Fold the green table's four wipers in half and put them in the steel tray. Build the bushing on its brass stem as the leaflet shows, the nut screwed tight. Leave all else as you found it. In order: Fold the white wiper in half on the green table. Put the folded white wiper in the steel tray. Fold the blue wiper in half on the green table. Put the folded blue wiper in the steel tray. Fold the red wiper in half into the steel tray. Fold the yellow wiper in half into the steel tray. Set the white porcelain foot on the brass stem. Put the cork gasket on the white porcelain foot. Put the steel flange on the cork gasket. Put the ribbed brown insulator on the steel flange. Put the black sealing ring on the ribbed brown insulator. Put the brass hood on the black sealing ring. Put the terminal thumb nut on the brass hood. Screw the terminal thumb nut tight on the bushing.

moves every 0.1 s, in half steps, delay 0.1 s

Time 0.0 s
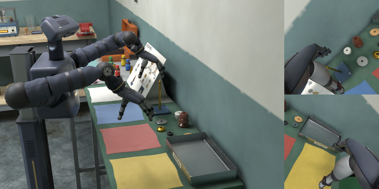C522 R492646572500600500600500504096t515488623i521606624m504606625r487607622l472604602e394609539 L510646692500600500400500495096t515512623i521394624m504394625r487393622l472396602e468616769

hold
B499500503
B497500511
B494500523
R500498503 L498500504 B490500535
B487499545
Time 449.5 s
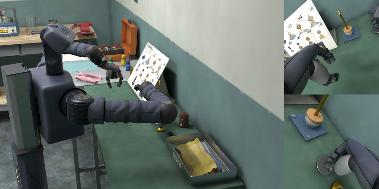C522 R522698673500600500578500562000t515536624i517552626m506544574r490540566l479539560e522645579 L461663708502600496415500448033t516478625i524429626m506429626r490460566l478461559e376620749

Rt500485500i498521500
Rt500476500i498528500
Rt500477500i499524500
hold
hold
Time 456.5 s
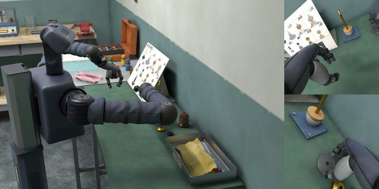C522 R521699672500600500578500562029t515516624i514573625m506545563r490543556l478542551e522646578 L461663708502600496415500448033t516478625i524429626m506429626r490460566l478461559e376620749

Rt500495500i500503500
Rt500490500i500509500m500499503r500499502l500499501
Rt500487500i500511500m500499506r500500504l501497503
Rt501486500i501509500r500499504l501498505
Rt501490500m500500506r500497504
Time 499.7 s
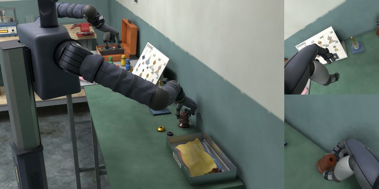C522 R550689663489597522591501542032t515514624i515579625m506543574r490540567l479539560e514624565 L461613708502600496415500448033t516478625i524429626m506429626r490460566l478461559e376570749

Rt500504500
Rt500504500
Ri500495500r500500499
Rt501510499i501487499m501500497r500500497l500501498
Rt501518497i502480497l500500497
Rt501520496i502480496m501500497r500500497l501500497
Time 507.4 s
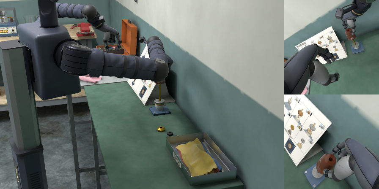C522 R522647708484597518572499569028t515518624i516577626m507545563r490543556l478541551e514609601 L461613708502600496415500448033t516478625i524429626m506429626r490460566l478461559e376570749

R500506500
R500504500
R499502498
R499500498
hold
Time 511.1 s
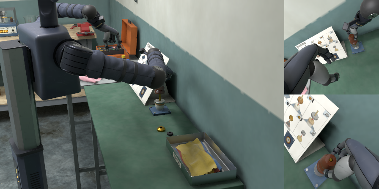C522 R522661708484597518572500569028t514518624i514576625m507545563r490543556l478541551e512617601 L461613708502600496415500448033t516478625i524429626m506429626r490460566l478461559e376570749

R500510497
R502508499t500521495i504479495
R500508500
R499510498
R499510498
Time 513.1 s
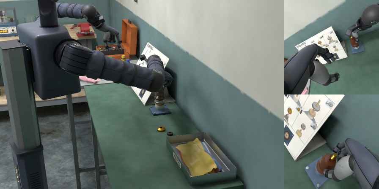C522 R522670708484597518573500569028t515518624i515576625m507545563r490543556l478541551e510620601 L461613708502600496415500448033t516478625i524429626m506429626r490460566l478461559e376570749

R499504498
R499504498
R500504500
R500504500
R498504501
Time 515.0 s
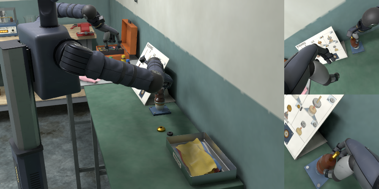C522 R522673709484597518572500569028t515518624i515576625m507545563r490543556l478541551e509621602 L461613708502600496415500448033t516478625i524429626m506429626r490460566l478461559e376570749

Rt500479501i500523500m500499506r500497503l501499503
Rt500474499i500527497m500498508r500499505l501498506
Rt500477497i501521496m500499507r500499508l501498507
Rt500487497m500500506
Rl500500504
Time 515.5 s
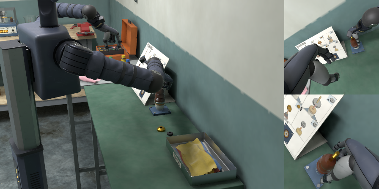C522 R522673709484597518572500569064t515494625i515602624m507543571r490541562l479539556e509621602 L461613708502600496415500448033t516478625i524429626m506429626r490460566l478461559e376570749

Rt500497499i500501500
Rl500500501
hold
hold
R507496490t500513502i500486502
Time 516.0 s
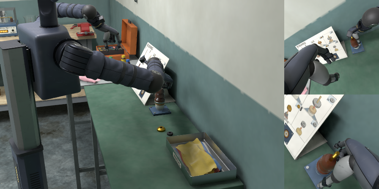C522 R522673709484597518572499569072t515488623i515606624m507544575r490541566l479539560e509621602 L461613708502600496415500448033t516478625i524429626m506429626r490460566l478461559e376570749

R515490480t500516500i500483500
R523486467497502500500t500516498i500485497
R527486456t500511492i500488488
R526490447497504500500t501512484i501488484
R519496440496504498500t501510486i501490487
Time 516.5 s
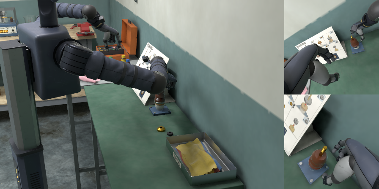C522 R528670701484597517573500568041t515508619i515583618m507544575r490541566l479539560e512620596 L461613708502600495415500448033t516478625i524429626m506429626r490460566l478461559e376570749

R512502435495504496500t499504491i500497493
R510508431494506495500t500504496i500498498e514494444
R507512431493508493500i500498499m500500499
R506512429493506493500i500499500
R504516430492506496500t500503499i500496499l500500499
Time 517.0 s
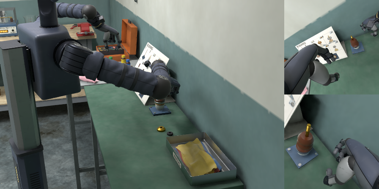C522 R531672682490599513577500564027t516518607i516575607m507544574r490541566l479539560e516620581 L461613708502600495415500448033t516478625i524429626m506429626r490460566l478461559e376570749

R504518430492506496500t500501500i500501500l501500500
R502520430492506496500i500501500
R500518428491506494500t500499500m500500501
R498520428491506494500
R496522426492506496500e495496445
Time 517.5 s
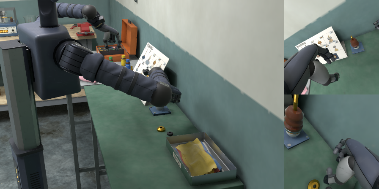C522 R532677663496600506581500559026t516519607i516576607m507544574r490541566l479539560e515621566 L461613708502600495415500448033t516478625i524429626m506429626r490460566l478461559e376570749

R495526427492506496500e493496446
R496530432494504495500e488500449
R495534442495504496500e489502457
R497536451
R499542464
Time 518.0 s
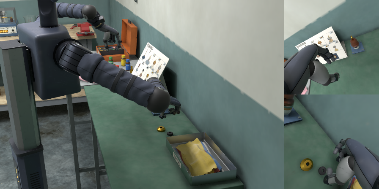C522 R531685645500600501583500555027t516518606i516576607m507544575r490541566l479539560e513621552 L461613708502600495415500448033t516478625i524429626m506429626r490460566l478461559e376570749

R501544477
R501540487
R503532493
R500518497
R500506500499500498500
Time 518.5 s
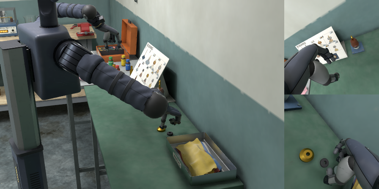C522 R531695640499600500583500555027t516518606i516576607m507544575r490541566l479539560e510624548 L461613708502600496415500448033t516478625i524429626m506429626r490460566l478461559e376570749

hold
hold
R500502500
R500508500
R501514502
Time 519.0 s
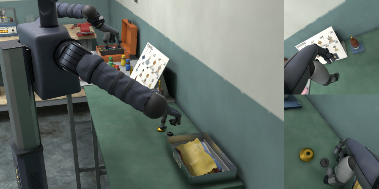C522 R531695640500600500583500555027t516518606i516576607m507544575r490541566l479539560e510624548 L461613708502600496415500448033t516478625i524429626m506429626r490460566l478461559e376570749

R501518502
R501522502500502500500
R500524500
R500522500
R500518500
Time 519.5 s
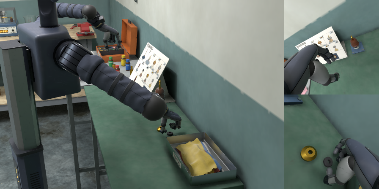C522 R531701641500600500584500555027t516518606i516576607m507544575r490541566l479539560e509627550 L461613708502600496415500448033t516478625i524429626m506429626r490460566l478461559e376570749

R500514500
R500510500
R500506500
hold
hold
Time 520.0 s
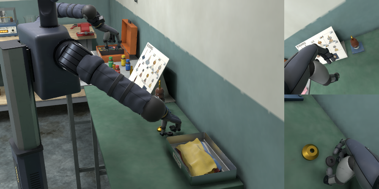C522 R531704641500600500584500555027t516518606i516576607m507544575r490541566l479539560e508629550 L461613708502600496415500448033t516478625i524429626m506429626r490460566l478461559e376570749

hold
hold
R500502497
hold
R500502500
hold
R500502500
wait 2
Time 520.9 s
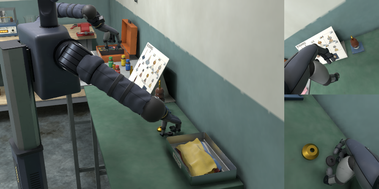C522 R531704641500600500584500555027t516518606i516576607m507544575r490541566l479539560e508629550 L461613708502600496415500448033t516478625i524429626m506429626r490460566l478461559e376570749

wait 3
R500502500
hold
R498502501
hold
hold
R500502500
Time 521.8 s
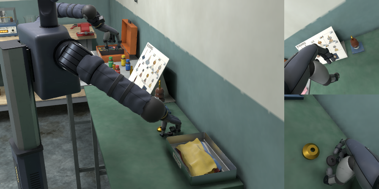C522 R531705641500600500584500555027t516518606i516576607m507544575r490541566l479539560e508629550 L461613708502600496415500448033t516478625i524429626m506429626r490460566l478461559e376570749

hold
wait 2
R500502500
R500504500
hold
hold
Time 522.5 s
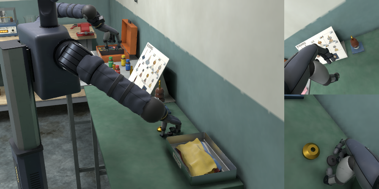C522 R531705641500600500584500555026t516518606i516576607m507544575r490541566l479539560e508630551 L461613708502600496415500448033t516478625i524429626m506429626r490460566l478461559e376570749

Rt500504500i500496501
hold
Ri501495500
Rt501502500i501495500
Ri501495500
Rt500501500i500495500
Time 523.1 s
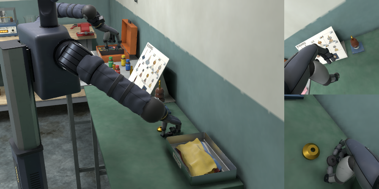C522 R531706641500600500584500555020t516522606i517571607m507544575r490541566l479539560e508630551 L461613708502600496415500448033t516478625i524429626m506429626r490460566l478461559e376570749

Rt499496500i500495500
Ri500495500
Ri501496500
Ri500496500
R500502500i500496500
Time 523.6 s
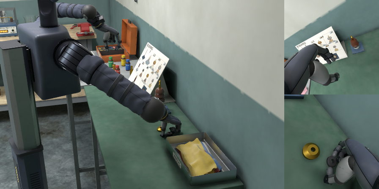C522 R531706641500600500584500555020t516519606i518564607m507544575r490541566l479539560e508630551 L461613708502600496415500448033t516478625i524429626m506429626r490460566l478461559e376570749

Ri500496501
Ri500496501
Ri500495500
Rt500501500i500499500
Rt501504499i501498498m500500498r500500499l500500499
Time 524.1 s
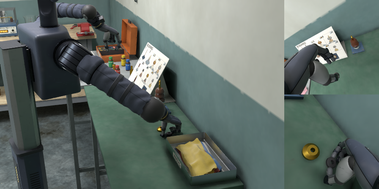C522 R532705641500600500584500555019t516519606i518561608m507544575r490541566l479539560e508630551 L461613708502600496415500448033t516478625i524429626m506429626r490460566l478461559e376570749

R498502497t501506499i501497498m500500497r500500497l500500497
hold
Ri501495498m500500497r500500497
Rm500500497r500500497l501500498
Rm500500497l501500498
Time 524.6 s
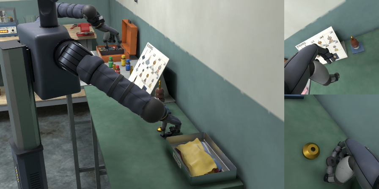C522 R531706640500600500584500555015t517522607i518562608m507544572r490541563l479539557e508630550 L461613708502600496415500448033t516478625i524429626m506429626r490460566l478461559e376570749

Rm500500497r500500497l500500498
R500498500t499502499i500494498m500500497r500500497l500500498
R500496500
R501490502m500500497r500501497l500501498
R501486502
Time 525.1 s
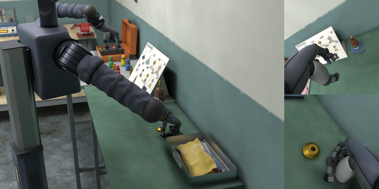C522 R531705640500600500584500555015t517522607i518562608m507544567r491540559l479539554e508629550 L461613708502600496415500448033t516478625i524429626m506429626r490460566l478461559e376570749

R500484500m500500497l500501498
R500484500
R500484500m500501498r499501499l500501499
R500486500
R500490500
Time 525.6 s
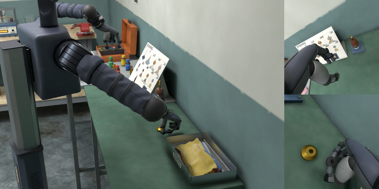C522 R531701640500600500584500555015t516523607i518562608m507544563r490541557l479541551e508628550 L461613708502600496415500448033t516478625i524429626m506429626r490460566l478461559e376570749

R500494500
R500496500
hold
hold
hold
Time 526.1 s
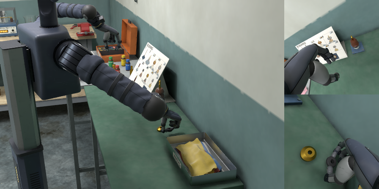C522 R531700641500600500584500555016t516523607i518562608m507545563r490542556l478541551e509627549 L461613708502600496415500448033t516478625i524429626m506429626r490460566l478461559e376570749

hold
hold
R500502500
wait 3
R500486503
R499472508501498502500
R498456514
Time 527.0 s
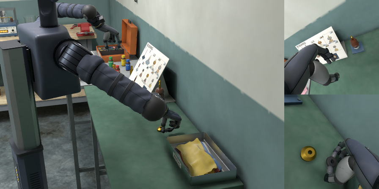C522 R531699641500600500584500555016t516523607i518562608m507545563r490542556l478541551e509627549 L461613708502600496415500448033t516478625i524429626m506429626r490460566l478461559e376570749

R497446520500496500500
R496438525e517476513
R496436532500496500500e518476522
R496440535e517478527
R495446538500496500500
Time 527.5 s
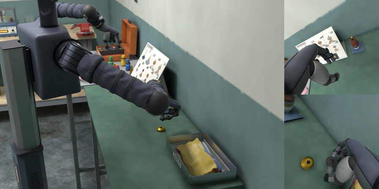C522 R530685647500600500582500557016t516523607i518562608m507545563r490542556l478541551e512622552 L461613708502600496415500448033t516478625i524429626m506429626r490460566l478461559e376570749

R496450542500496500500
R495450548498496501500
R496450552500496500500
R495452558500494500500
R494456563
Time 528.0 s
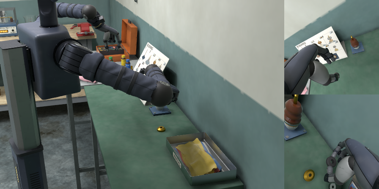C522 R529671659500600500580500560016t516523607i518562608m507545563r490542556l478541551e516618562 L461613708502600496415500448033t516478625i524429626m506429626r490460566l478461559e376570749

R493458566500496500500
R494462568500494500500e508480566
R494464571
R492470572502496499500
R491476570502494499500
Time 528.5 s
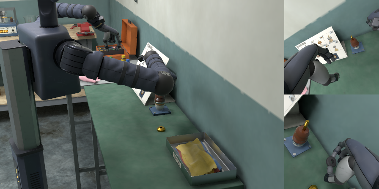C522 R528660677499600500577501563016t516523607i518562608m507545563r490542556l478541551e518614580 L461613708502600496415500448033t516478625i524429626m506429626r490460566l478461559e376570749

R493484569
R491490570500496500500
R489496574500494500500
R489498574502494499500e479488567
R488500565502496499500
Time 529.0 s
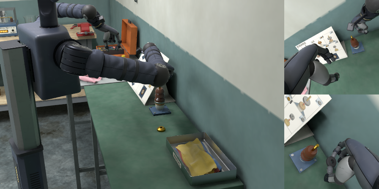C522 R525656696499600500574501567016t516523607i518562608m507545563r490542556l478541551e514612599 L461613708502600496415500448033t516478625i524429626m506429626r490460566l478461559e376570749

R490502554
R492510537502498499500
R495514521
R497512507
hold
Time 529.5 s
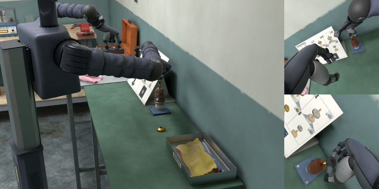C522 R523658709500600500572500569016t516523607i518562608m507545563r490542556l478541551e509611610 L461613708502600495415500448033t516478625i524429626m506429626r490460566l478461559e376570749

R500500500
hold
hold
R500502500t498502498r500501499
R500504500
R500506500
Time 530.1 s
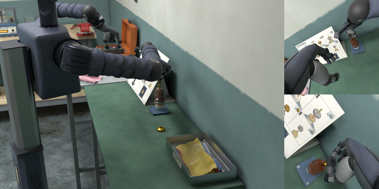C522 R523659709500600501572500569016t516523606i518562608m507545563r490542556l478541551e509612611 L461613708502600496415500448033t516478625i524429626m506429626r490460566l478461559e376570749

R500506500
R500508500
R500508500
R500510500
R500510500
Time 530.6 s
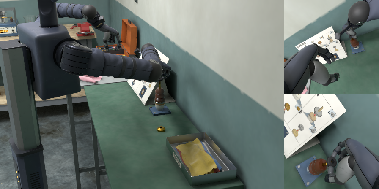C522 R523661710500600500572500569016t515523606i518562608m507545563r490543556l478541551e508613611 L461613708502600496415500448033t516478625i524429626m506429626r490460566l478461559e376570749

R499510498
R499508498t500501500
R502508499
R502510499
R500510500
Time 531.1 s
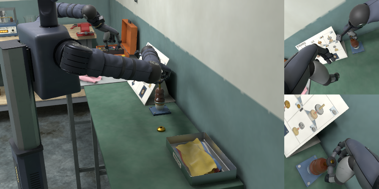C522 R523663709500600501572500569016t515522607i518561608m507545563r490543556l478541551e508614611 L461613708502600496415500448033t516478625i524429626m506429626r490460566l478461559e376570749

R500510500
R500508500
R499508498
R500508500
R500508500t501502499i501494497
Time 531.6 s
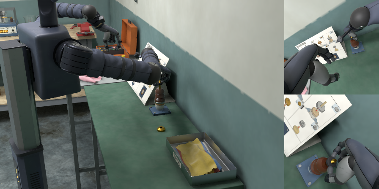C522 R523666709500600500572500569016t515522607i518561608m507545563r490543556l478541551e507615611 L461613708502600496415500448033t516478625i524429626m506429626r490460566l478461559e376570749

R500506500
R500504500
hold
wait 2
Rt500501500i501497499
Rt499500500i500499500
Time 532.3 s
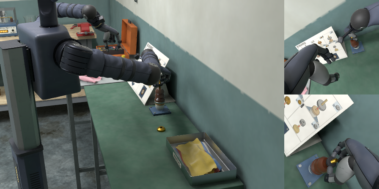C522 R523667710500600500572500569016t516522607i518561608m507545563r490543556l478541551e507616611 L461613708502600496415500448033t516478625i524429626m506429626r490460566l478461559e376570749

Rt500498500i500501500
Rt500497500i500503500
Rt499496500i499504500
Rt499492503i499512499m500499503r500499502l500499502
Rt499493504i498514499m500499507r500498506l501497503
